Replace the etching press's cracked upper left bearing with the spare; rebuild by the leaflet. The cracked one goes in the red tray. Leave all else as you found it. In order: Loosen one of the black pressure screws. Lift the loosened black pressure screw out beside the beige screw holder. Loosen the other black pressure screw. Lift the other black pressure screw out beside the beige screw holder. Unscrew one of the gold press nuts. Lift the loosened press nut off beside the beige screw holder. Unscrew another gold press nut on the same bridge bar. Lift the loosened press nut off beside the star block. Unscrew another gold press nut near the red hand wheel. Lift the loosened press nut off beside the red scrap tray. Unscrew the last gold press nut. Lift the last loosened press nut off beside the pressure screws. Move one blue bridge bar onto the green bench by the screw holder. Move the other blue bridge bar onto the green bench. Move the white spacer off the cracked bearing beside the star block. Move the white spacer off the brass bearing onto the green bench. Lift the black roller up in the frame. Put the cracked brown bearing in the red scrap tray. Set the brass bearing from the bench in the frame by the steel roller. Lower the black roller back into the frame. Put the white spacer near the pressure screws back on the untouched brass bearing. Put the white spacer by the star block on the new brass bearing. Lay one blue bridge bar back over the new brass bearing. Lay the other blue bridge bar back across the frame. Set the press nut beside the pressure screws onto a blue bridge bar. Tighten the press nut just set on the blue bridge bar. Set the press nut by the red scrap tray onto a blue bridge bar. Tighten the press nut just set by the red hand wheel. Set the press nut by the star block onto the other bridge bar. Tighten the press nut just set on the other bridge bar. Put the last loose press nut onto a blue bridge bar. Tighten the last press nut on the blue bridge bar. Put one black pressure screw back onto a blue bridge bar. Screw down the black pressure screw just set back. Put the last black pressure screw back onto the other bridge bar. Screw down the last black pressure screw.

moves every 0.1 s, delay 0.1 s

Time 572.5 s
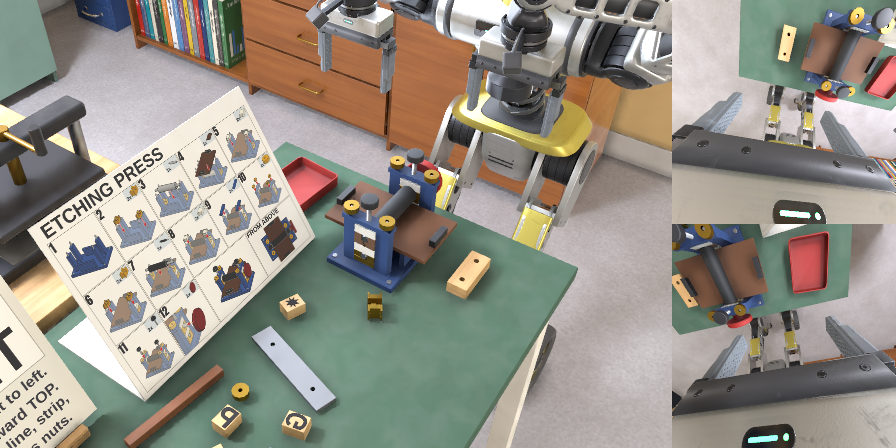C543 R508668525500600500417500556110e477626589 L565660484500600500418500557110e636619481

hold
R500497500 L500497500
R500490500e500491500 L500490500e500491500
R500482500e500482500 L500482500e500482500
R500477500e500478500 L500477500e500478500
R500476500e501478500 L500476500e499478501
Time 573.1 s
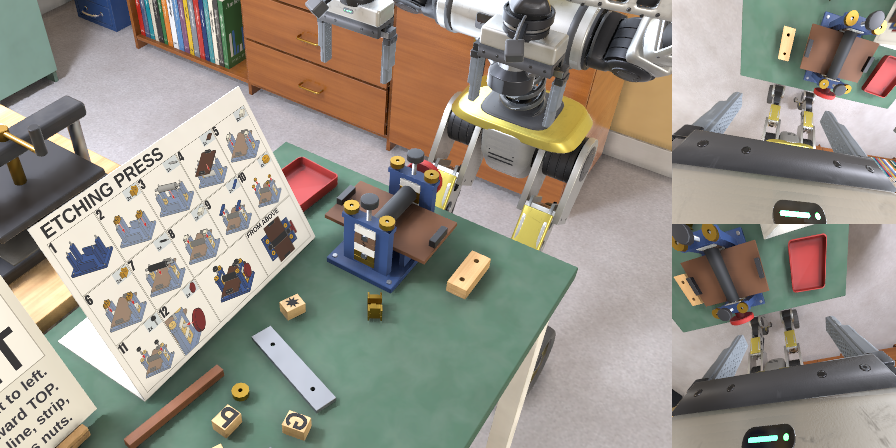C543 R508661525500600500417500556110e477620589 L565653484500600500417500556110e635612481

R500478500e501479500 L500478500e500479500
R500482500e500480500 L500482500e500480499
R500488500e498484500 L500488500e501483498
Re499492500
hold
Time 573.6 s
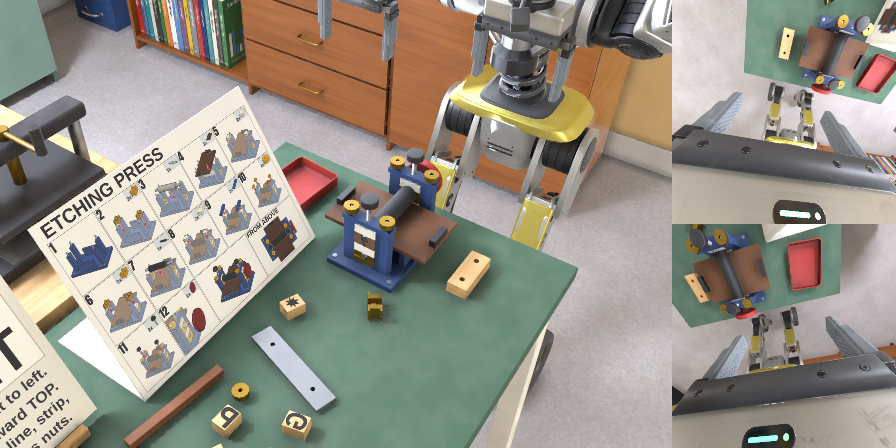C543 R508653525500600500417500556110e477610589 L565645484500600500418500557110e636603481

hold
hold
hold
B501500497
L500500500 B503500485
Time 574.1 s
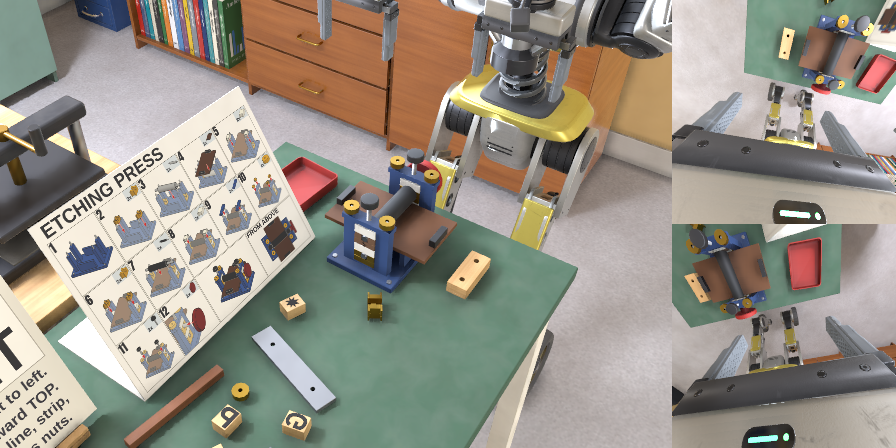C543 R508653525500600500417500556110e477611589 L564645484500600500418500557110e635604481

B507500467
B511500451
R498501501 L498500500 B513499442
B513499442
B511499450
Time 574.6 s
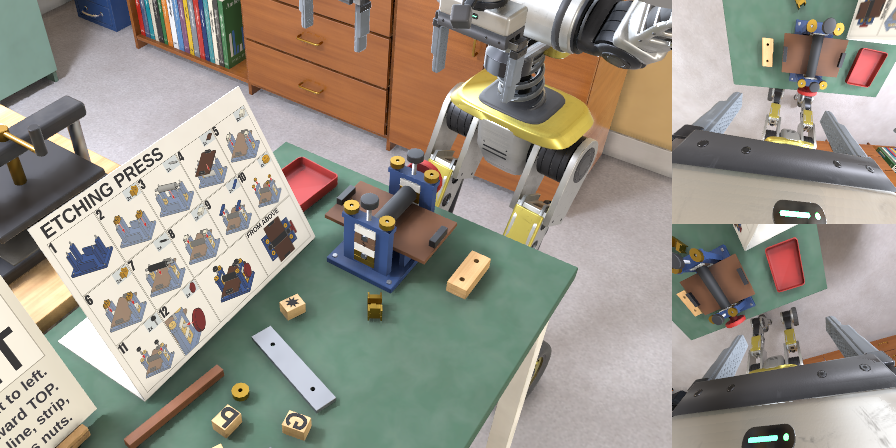C543 R495653537500600500429500570110e476611605 L544645486500600500429500570110e613604470

B508500464
R501499499 B504500482
hold
L502500500
R501500500 L501500500
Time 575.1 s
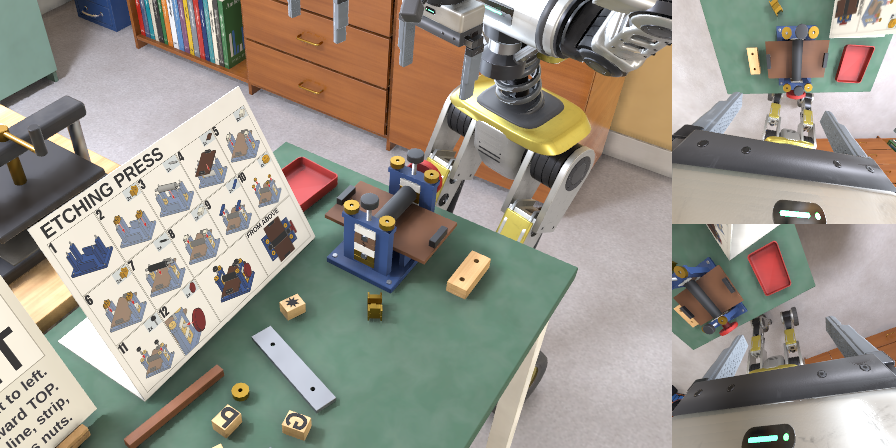C543 R491653541500600500434500575110e477611611 L537645487500600500434500575110e604604467

hold
hold
hold
R502505508500500500460 L500508503500512500460
R505510516500500500460 L499517507500524500460
R506515521500500500460 L497527511500528500460
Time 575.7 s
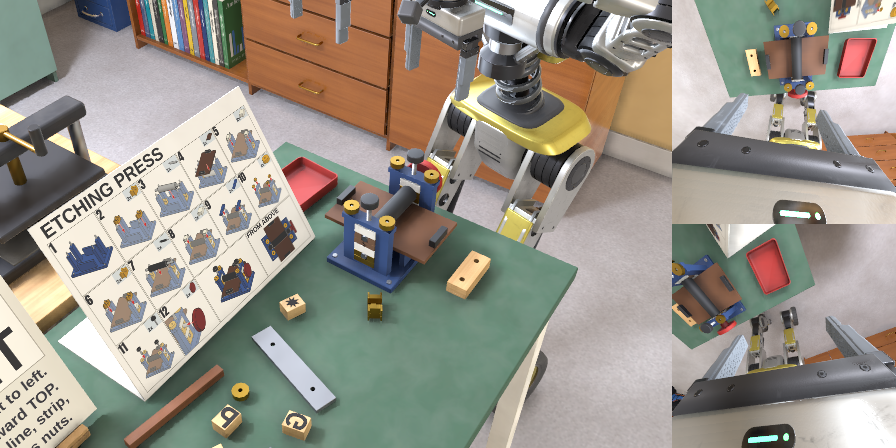C543 R493656546500600500434500575110e476612614 L536650489500600500452500588070e604606466

R506517522 L497535514500527500472e492512493
R504516517500501499460 L496543517500527500500e490514493
R503512511500501499471 L496548519500527500500e486517492
R501507505 L496549519500527500500e483518493
L497547517500528500500e482519494
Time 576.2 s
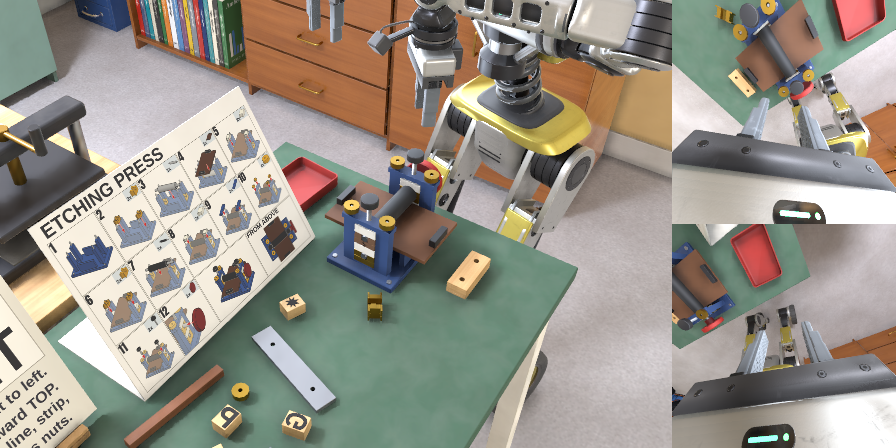C543 R495662552500600500434500575048e475616622 L534672498500600500497500600041e597614462

L498543514500531500500e483520495
L498538511500530500500e486519495
L499530506500519500500e490515496
L499523502e494511497
L500516500e498507498
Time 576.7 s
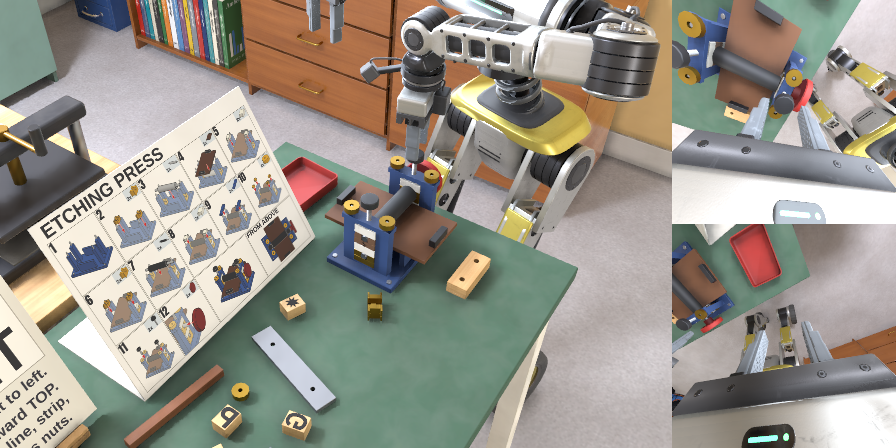C543 R495662552500600500434500575048e475616622 L533691503500600499537500593041e590623460

L500510500e500504498
L500505500e500502499
Le501500499
hold
hold
L500500499500500500460
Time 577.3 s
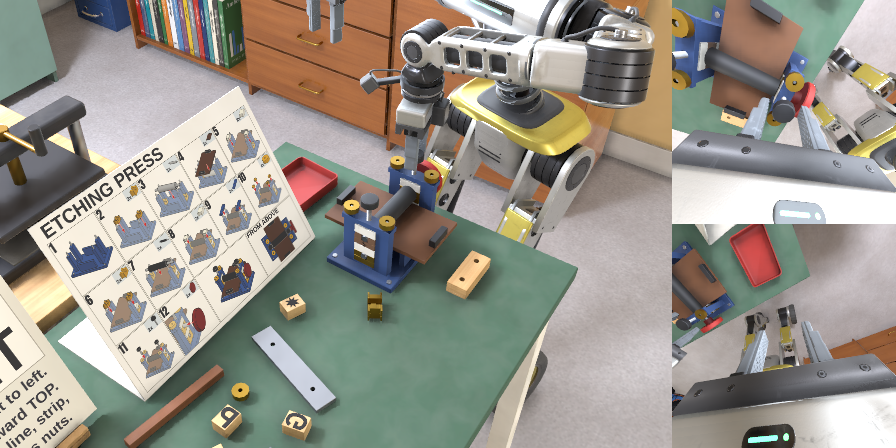C543 R495662552500600500434500575048e475616622 L534694503500600500536500593041e589624460

L500500499500500500460
L500500500500500500471
hold
L500499500500487500500
L500499500500463500500
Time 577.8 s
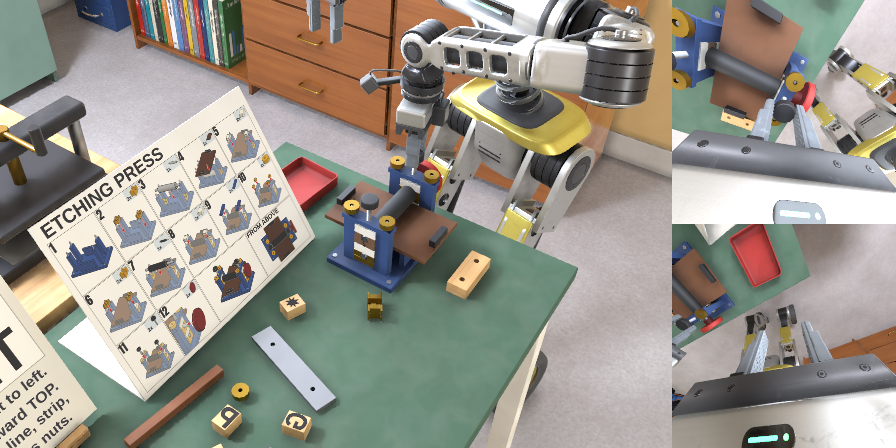C543 R495662552500600500434500575048e475616622 L534694503500600500535500594028e589624460

R501500501 L500499500500446500500e501489504
L500499500500441500500
R500500500 L500499500500440500500
L500499500500440500500e501487506
L500499500500440500500
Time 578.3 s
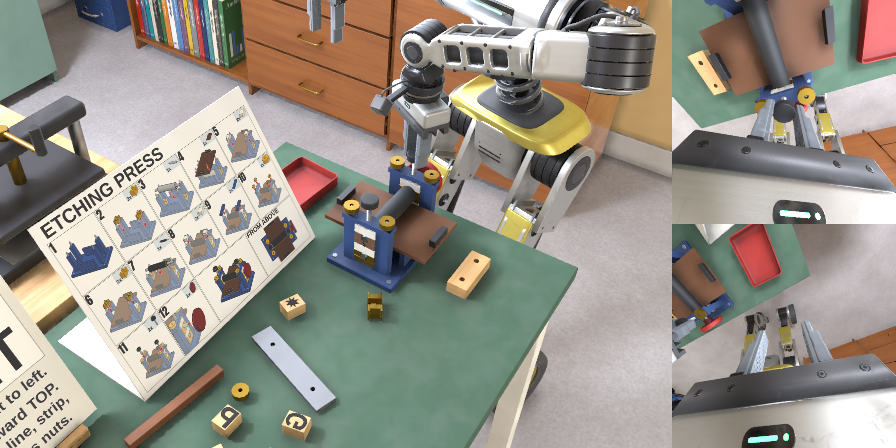C543 R495662552500600500434500575048e475616622 L534694503500600500439500579028e589619462

L500499500500441500500
L500499500500441500500e500486507
L500499500500440500500
L500499500499440500500e500484510
L500499500500441500500
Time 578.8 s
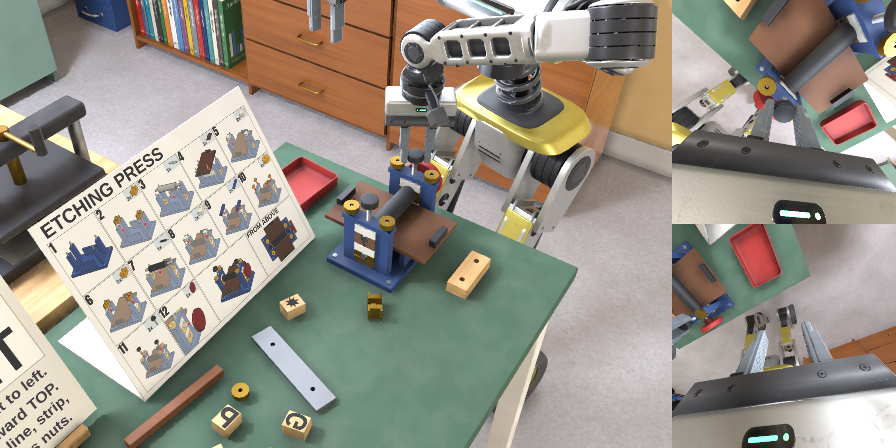C543 R495662552500600500434500575048e475616622 L534694503500600500402500480028e589612466

L500499500500441500500e499484511
L500499500500440500500
L500499500500440500500
L500499500500441500500e498483516
L500499500500441500500
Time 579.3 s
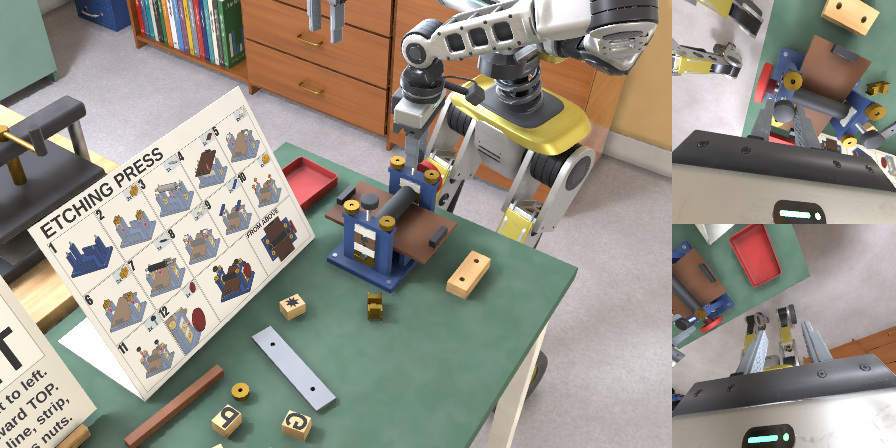C543 R495663552500600500434500575048e475616622 L534694503500600500475500403028e589603473

L500499500500441499500
L500499500500441499500e496482522
L500499500500440500500e498486518
L500499500500440500500e499491511
L500499500500441500500e499495507
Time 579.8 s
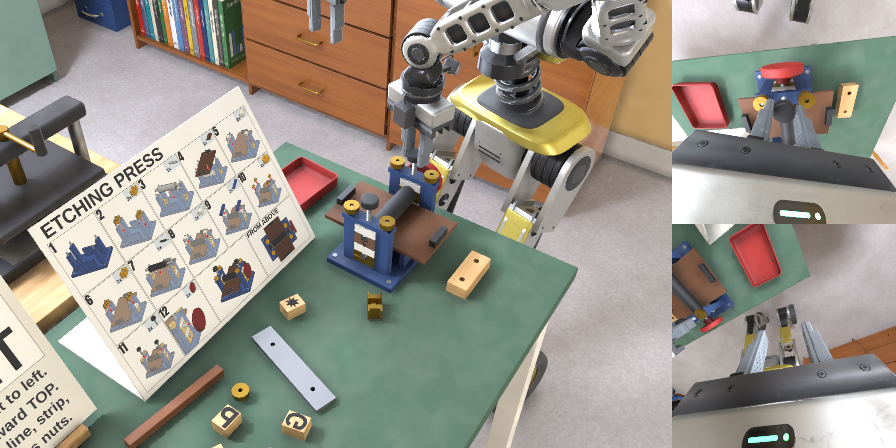C543 R495662552500600500434500575048e475616622 L534694503500600501583500445028e587595482

L500499500500441500500e500497504
L500499500500440500500e500499501
L500499500500440500500
L500499500500441500500
L500499500500454499500
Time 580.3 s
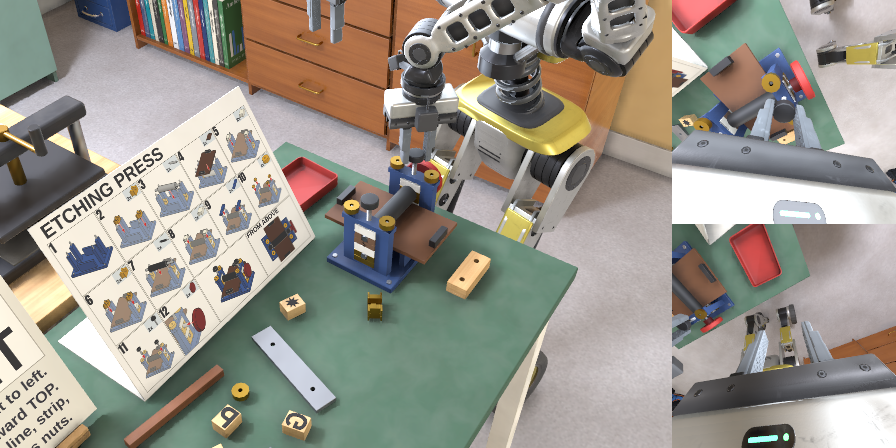C543 R495662552500600500434500575048e475616622 L534694503499600500591500541028e586592487

L500499500500478500500
hold
hold
L500499500500500500500
hold
L500499500500513500510
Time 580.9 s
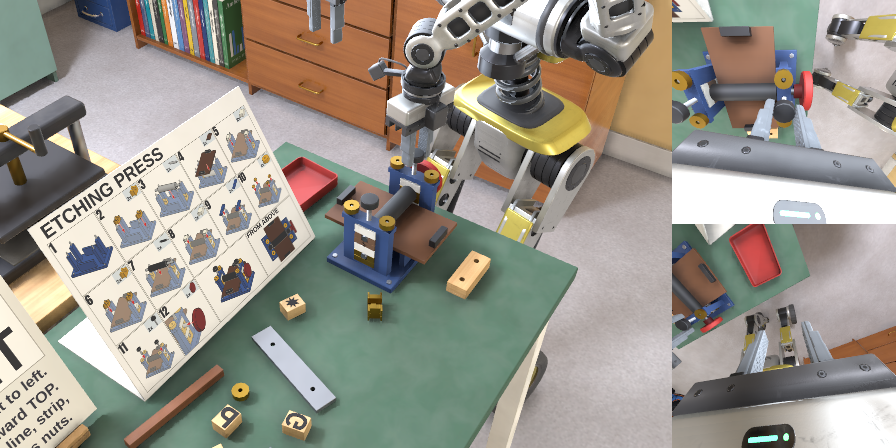C543 R495662552500600500434500575048e475616622 L534694503499600500575500566028e586590490

L501499500500537499509e506519468
L501500500500554499500e508531455
L499501498500559500500
L499500499500559501500
L500500501500559501500
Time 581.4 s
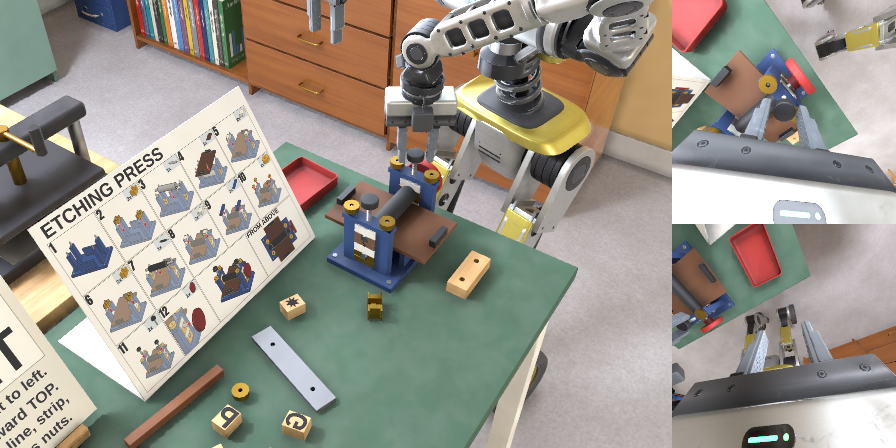C543 R495663552500600500434500575048e475616622 L533693502500600500598500480037e589602474

L501501501500559500500
L500501500500560500500
L500500500500560500500
L500500500500559500500e501513491
L500500500500559500500
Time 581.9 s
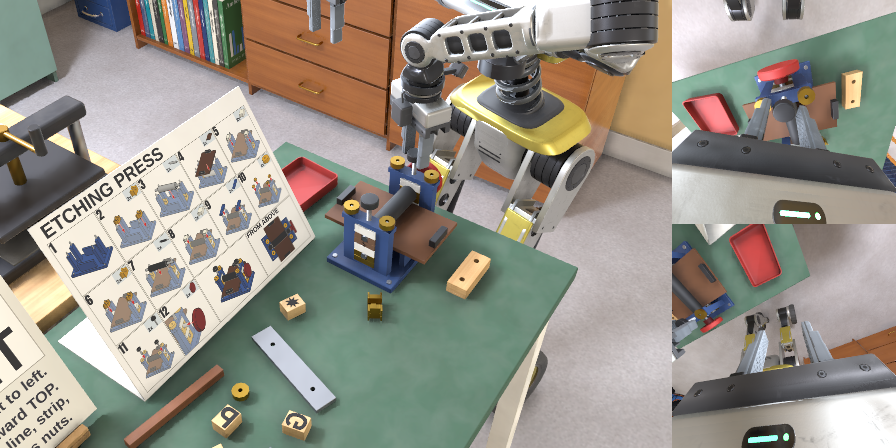C543 R495663552500600500434500575048e475616622 L534694502500600500525500403037e590611466

L500500500500559500500
L500500500500559500500e501512492
L500500500500560500500
L500500500500560500500
L500500500500559500500e500511494
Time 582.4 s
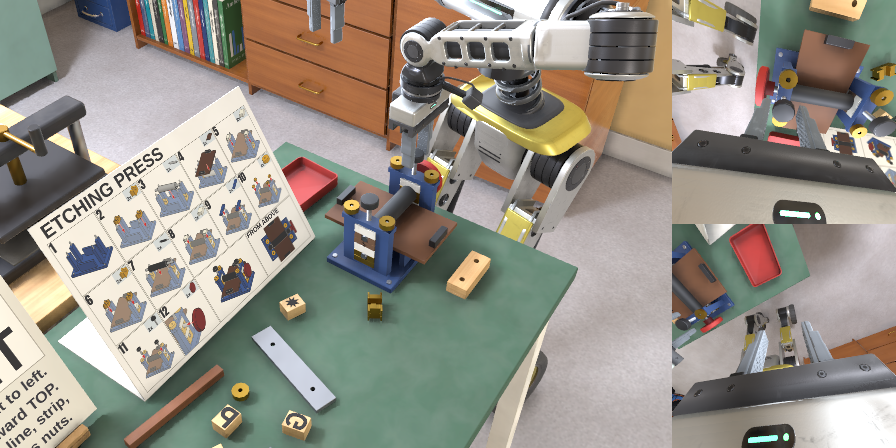C543 R495662552500600500434500575048e475616622 L533694503500600500424500435037e590619462

L500500500500559500500
L500500500500560500500
L500501500500560500500e500510496
L500500500500559500500
L500499500500559500500
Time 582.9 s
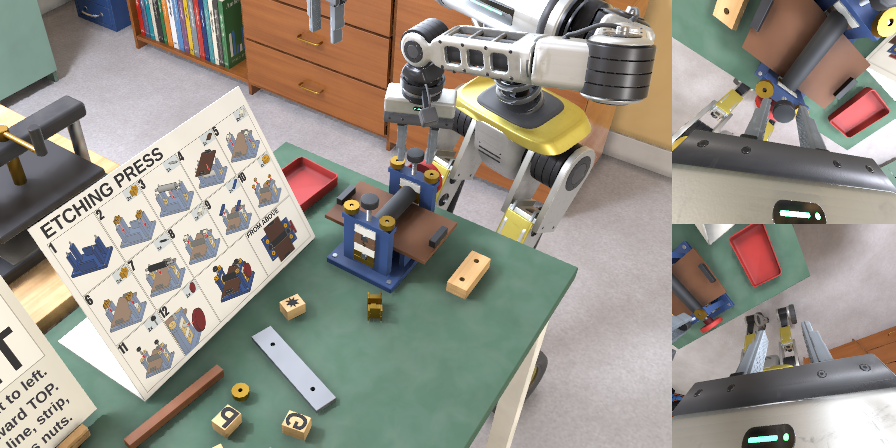C543 R495663552500600500434500575048e475616622 L533694503500600500408500540037e590624459

L500500500500560500500e500508497
L500501500500560500500
L500500500500559500500
L500500500500533500463
L500500500500485500500e499495502
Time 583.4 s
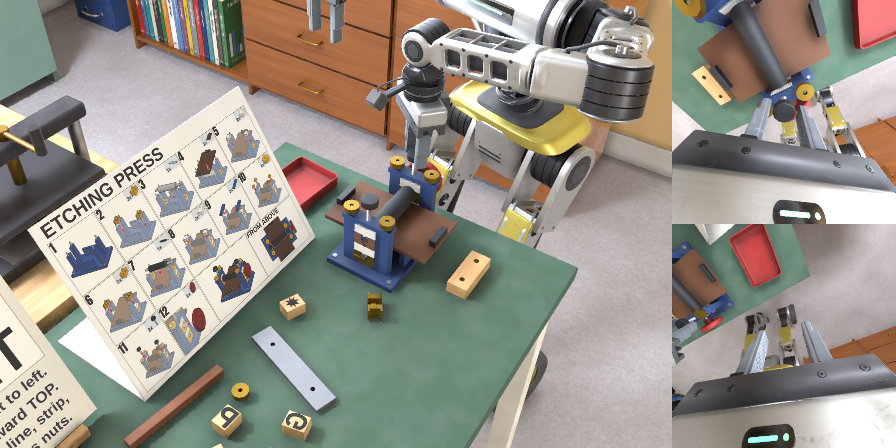C543 R495662552500600500434500575048e475616622 L534694502500600500481500598032e590629458

L500500500500452500500
L500500500500441500500
L500500500500440499500e500489504
L500500500500440499500
L500500500500440500500
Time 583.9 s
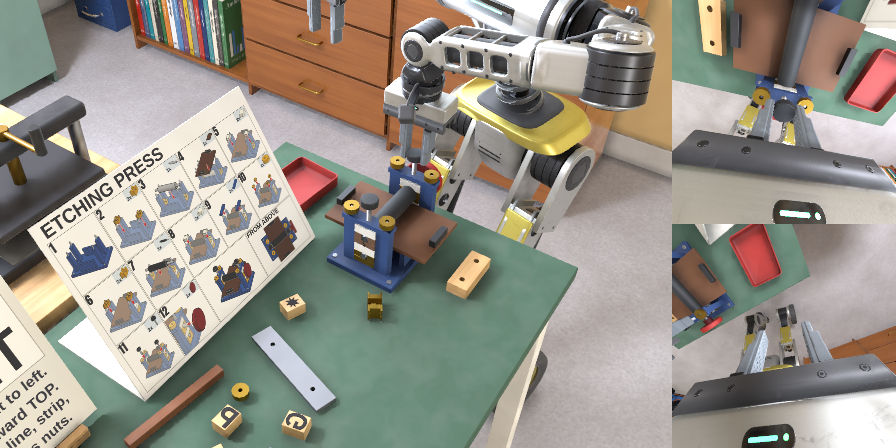C543 R495663552500600500434500575048e475616622 L534694503500600500406500535028e590624460

L500500500500441500500e500489505
L500500500500441500500
L500500500500440500500
L500500500500440500500e499487506
L500500500500441500500
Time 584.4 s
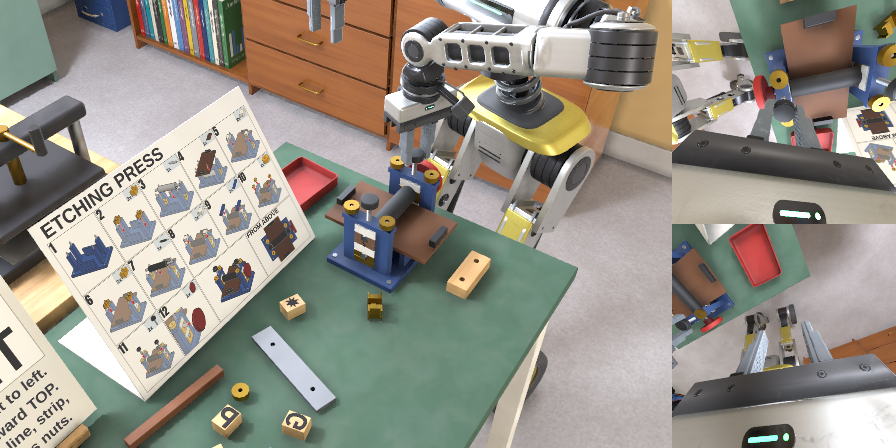C543 R495662552500600500434500575048e475616622 L534693503500600500427500431028e590618462

L500500500500441500500
L500500500500440500500e500487508
L500500500500440500500
L500500500500440500500e500485510
L500500500500440500500
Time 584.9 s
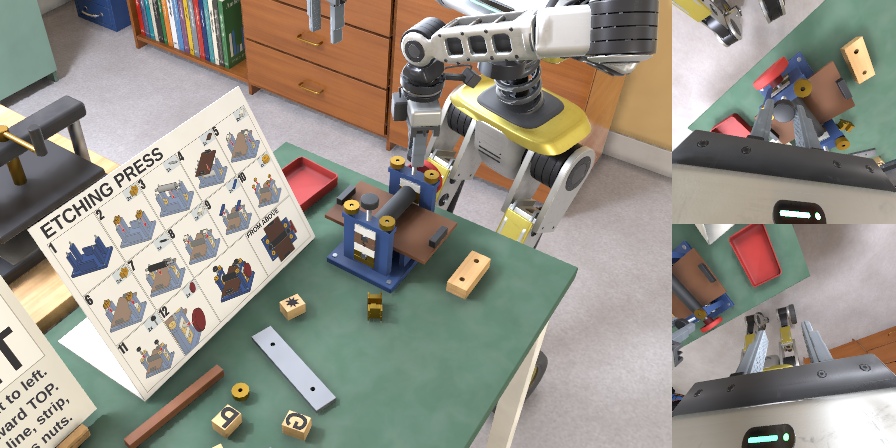C543 R495662552500600500434500575048e475616622 L534693503500600500541500409028e590611467

L500500500500441500500
L500500500500441500500e499484512
L500500500500440500500
L500500500500440500500
L500500500500441500500e498482518
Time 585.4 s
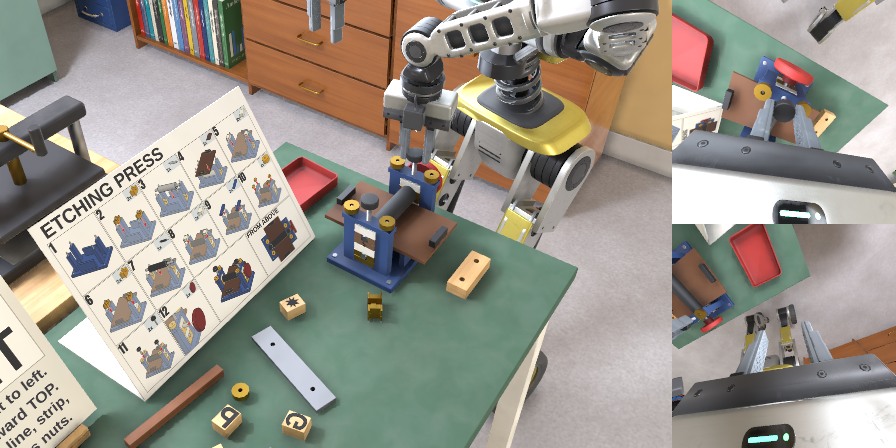C543 R495662552500600500434500575048e475616622 L534693503500600500599500486028e589602473

L500500500500441500500
L500500500500440500500
L500500500500454500500
L500500500500478500500
hold
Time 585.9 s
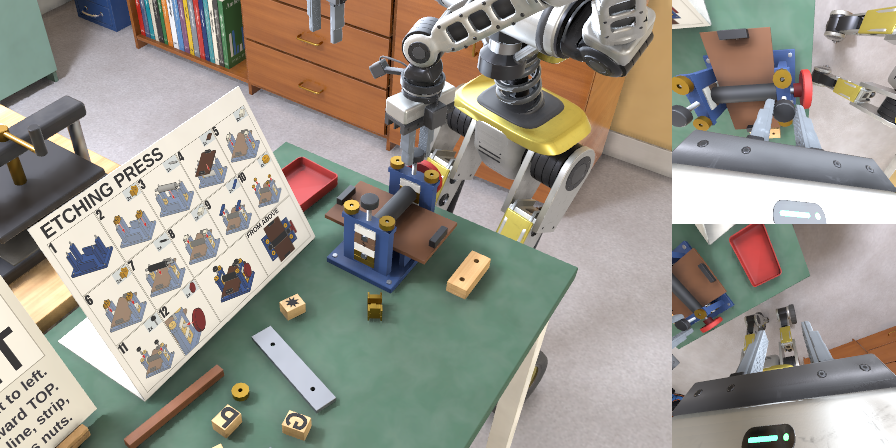C543 R495662552500600500434500575048e475616622 L534693503500600500575500566028e588595482

hold
L500500500500525500510
L500500500500550500509
L500500500500559500500
L500500500500559500500
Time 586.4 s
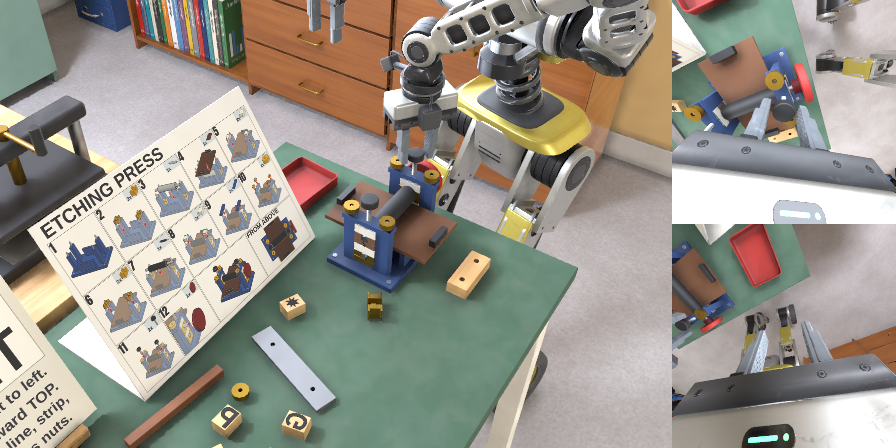C543 R495662552500600500434500575048e475616622 L534693503500600500599500514037e589600476

L500500500500559500500
L500500499500559500500e502515486
L500500500500560501500
L500500500500560500500
L500501500500559500500
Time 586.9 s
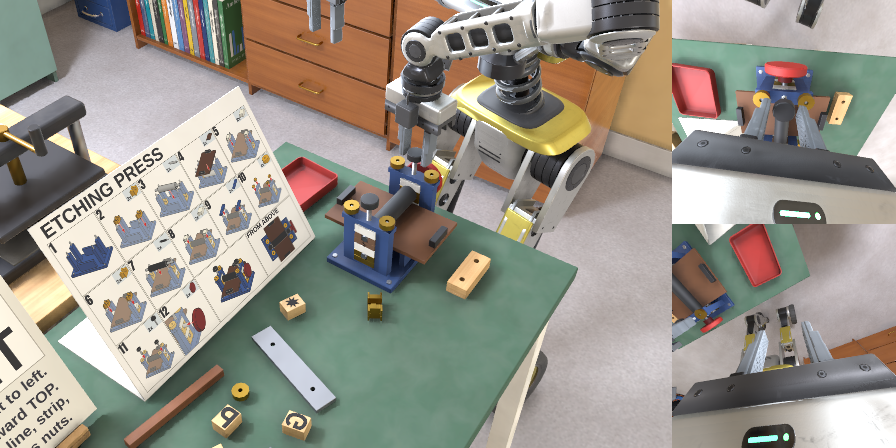C543 R495662552500600500434500575048e475616622 L534693503500600500555500417037e590609468

L500501500500559500500e501513491
L500500500500560500500
L500499500500560500500
L500500500500559500500e500512493
L500501500500559500500
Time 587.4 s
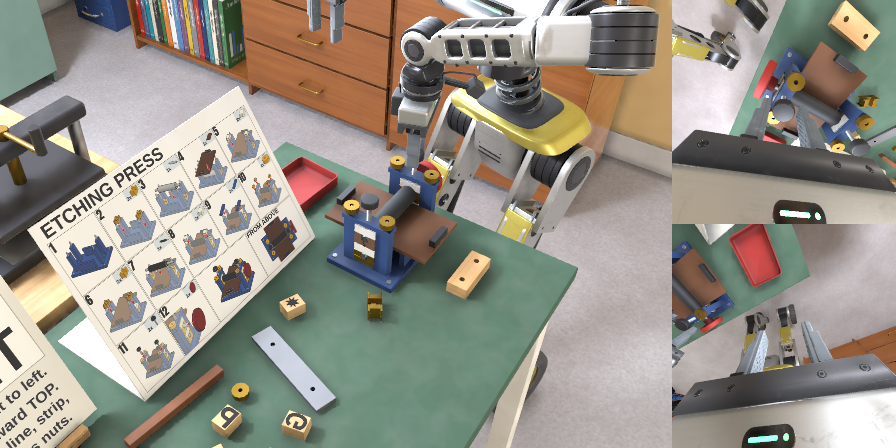C543 R495662552500600500434500575048e475616622 L534693502500600500449500414037e590617463

L500500500500559500500
L500500500500560500500e500511495
L500500500500560500500
L500500500500559500500
L500500500500559500500e500509496
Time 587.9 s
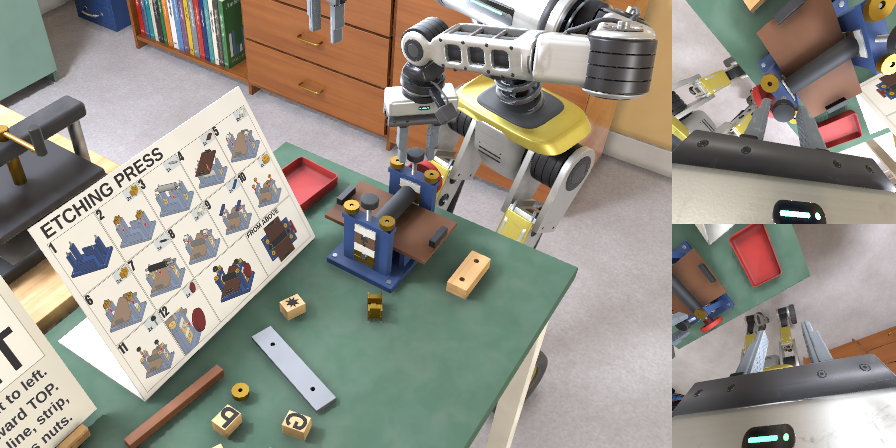C543 R495662552500600500434500575048e475616622 L534693503500600500402500519037e590623460

L500501500500560500500
L500500500500560500500
L500500500500559500500e499508498
L500500500500559500500
L500500500500551500463
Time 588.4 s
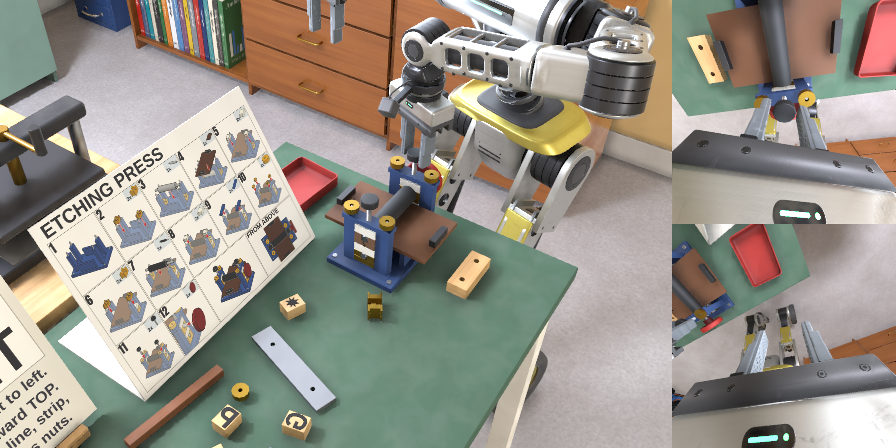C543 R495663552500600500434500575048e475616622 L534693503500600500463500593037e590628458

L500500500500510500500
L500500500500466500500e499492503
L500500500500444500500
L500500500500440500500
L500500500500440500500e500490504
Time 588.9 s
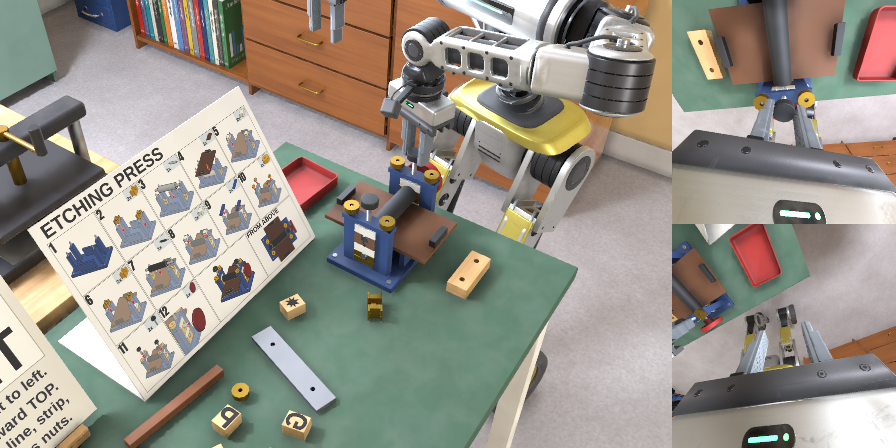C543 R495662552500600500434500575048e475616622 L534693503500600500423500564028e590626459

L500500500500440499500
L500500500500441499500e499489505
L500500500500441500500
L500500500500440500500
L500500500500440500500e500488506
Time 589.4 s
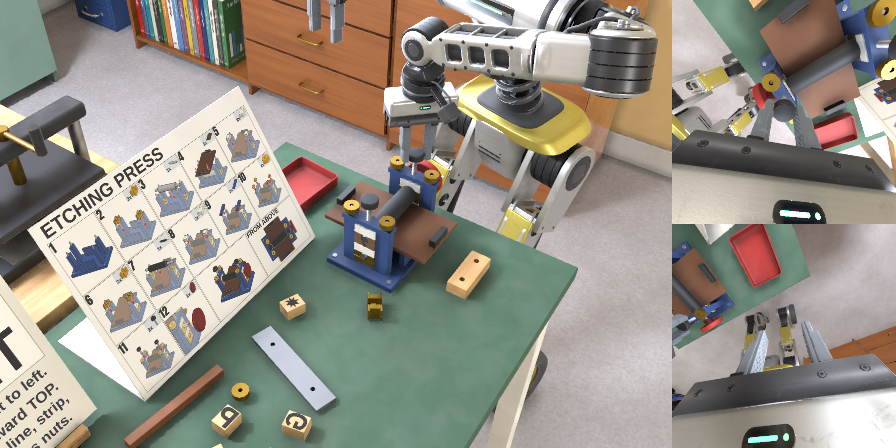C543 R495662552500600500434500575048e475616622 L534693503500600500409500459028e590621461

L500500500500440500500
L500500500500441500500e500487507
L500500500500441500500
L500500500500440500500
L500500500501440500500e500485509
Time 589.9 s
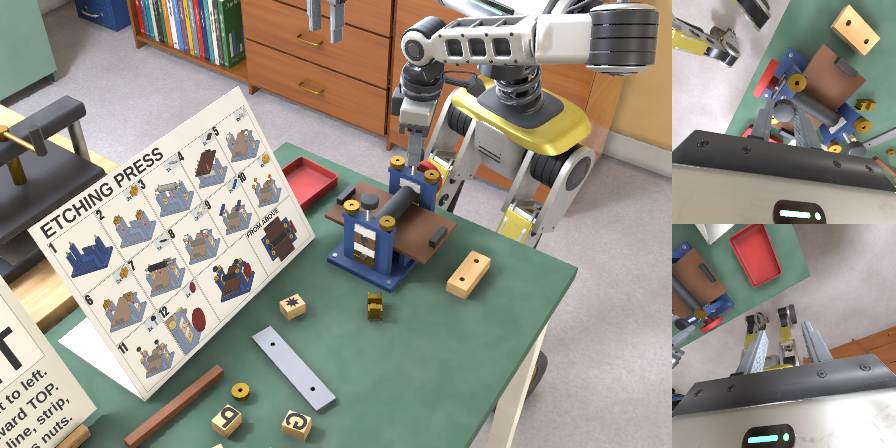C543 R495662552500600500434500575048e475616622 L534693503500600500497500400028e590614465

L500500500501440500500
L500500500500441500500
L500500500500441500500
L500500500501440500500e499484513
L500500500500440500500
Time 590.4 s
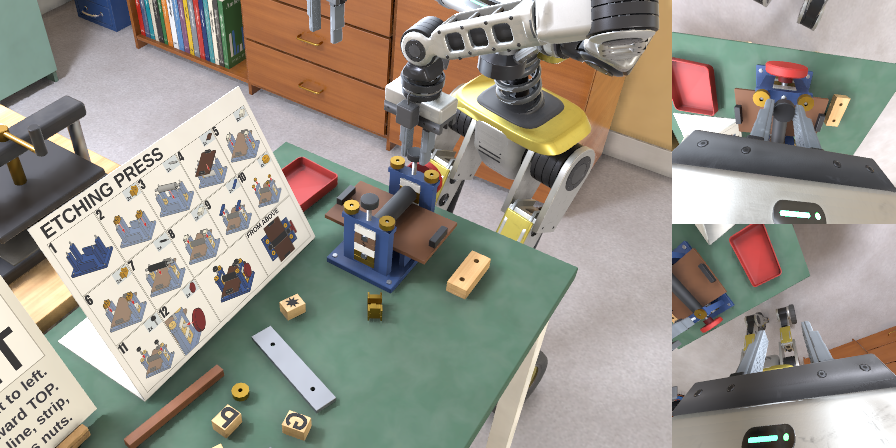C543 R495662552500600500434500575048e475616622 L534693503500600500589500454028e589605471

L500500500500441500500
L500500500500441500500
L500500500500440500500
L500500500500444500500
L500500500499466500500
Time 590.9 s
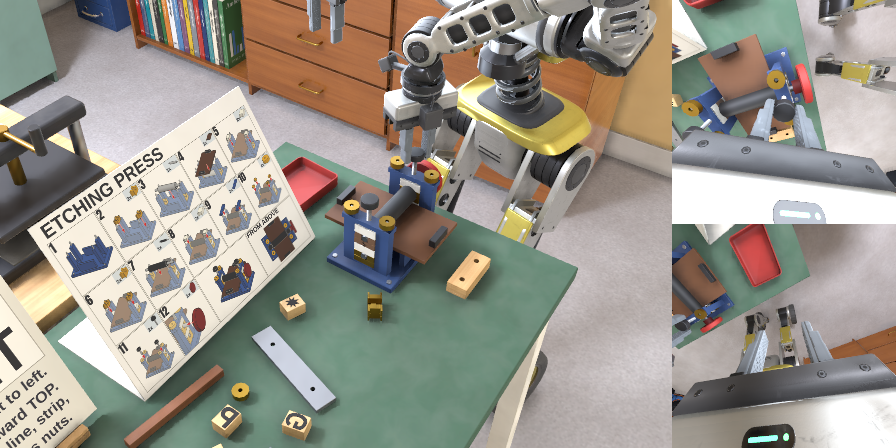C543 R495662552500600500434500575048e475616622 L534693503500600501581500558028e588596480

L500500500499488500500
hold
hold
L500500500500525500510
L500500500500550500509
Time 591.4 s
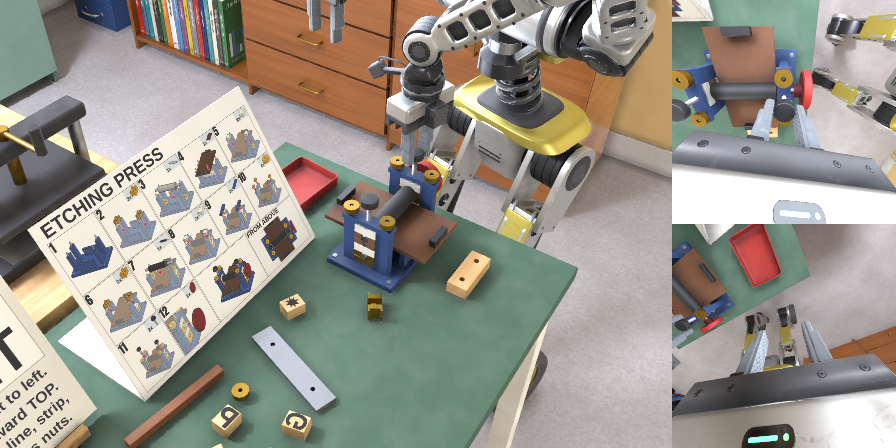C543 R495662553500600500434500575048e475616622 L534693503500600500589500546037e588597480

L500500499500559500500
L500500499500559500500
L500500500500560501500e502515486
L500501500500560501500
L500500500500559500500
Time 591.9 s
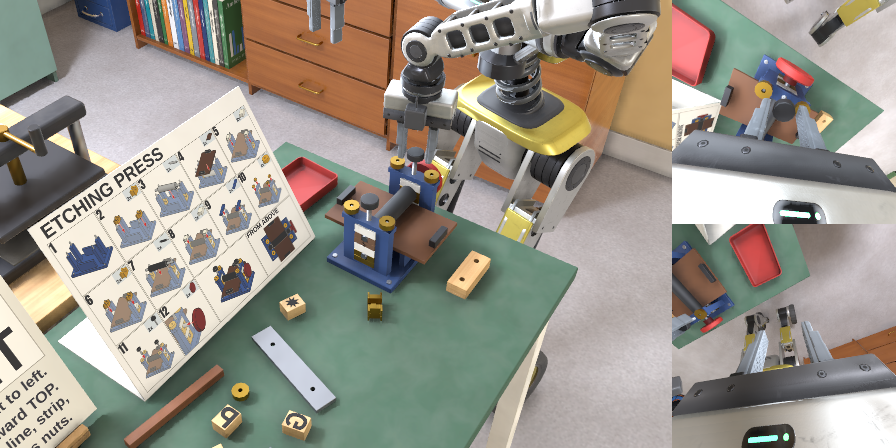C543 R495662552500600500434500575048e475616622 L534693503500600500586500449037e590606470

L500500500500559500500
L500500500500560500500
L500500500500560500500e500513492
L500500500500559500500
L500500500500559500500
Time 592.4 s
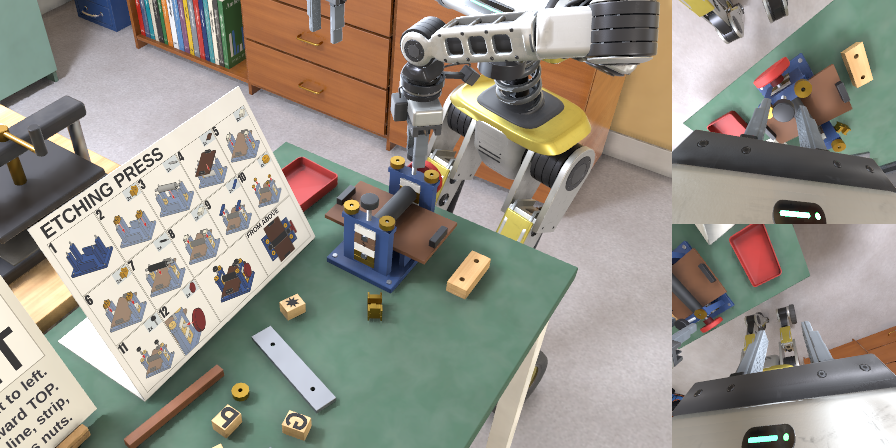C543 R495663552500600500434500575048e475616622 L534693503500600500492500400037e590614464

L500501500500559500500e500512493
L500501500500559500500
L500500500500560500500
L500500500500560500500e501511494
L500500500500559500500
